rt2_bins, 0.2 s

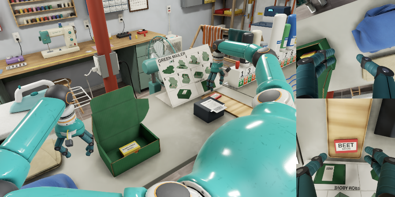R 506 -630 91, 0 3 -100, 7 100 3, 88, tips 0 -53 145, 12 52 147, -12 52 147. L 523 234 174, 10 -3 -99, 50 87 3, 50, tips 0 34 146, 12 -33 146, -12 -32 146. Base. Camera -72 392 674, 66 -56 -49, -68 -73 -9

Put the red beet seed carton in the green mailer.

0 128 127 101 128 128 128 87 128 128 128 128 127 128 128 127 128 128 128 128 128 128 128 154 128 128 128 128 128 128 128 128 128 128 128 128
